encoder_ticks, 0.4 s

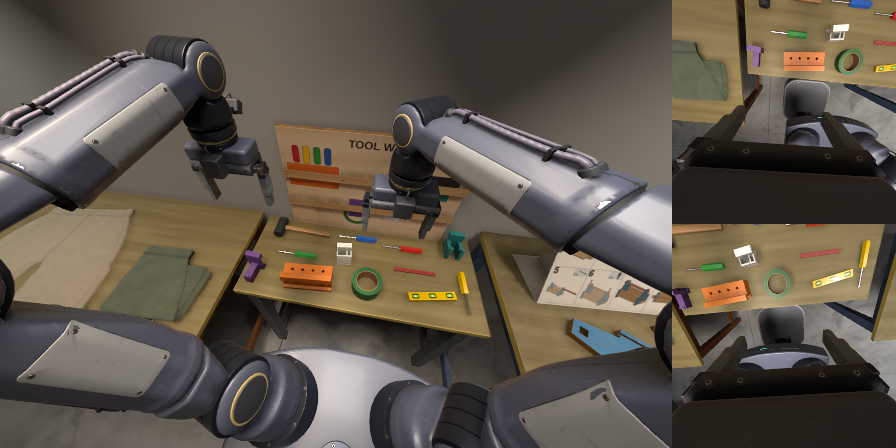R joints -58 18 -25 89 -9 87 35, 373 -55 1178, 0 0 -100, -1 -100 0, 110. L joints -12 -1 1 85 -20 100 10, 360 266 1234, 0 0 -100, 0 -100 0, 110. Torso joints 537. Base. Camera 48 14 1548, 65 11 -76, 17 -99 0
1391,2247,1761,3055,1941,3034,2445,110,1912,2039,2054,3015,1823,3183,2160,110,537,0,0,2048

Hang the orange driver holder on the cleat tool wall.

1365,2340,1747,3080,1989,2934,2673,63,2000,2036,1959,3036,1870,3039,1929,110,537,0,0,2048
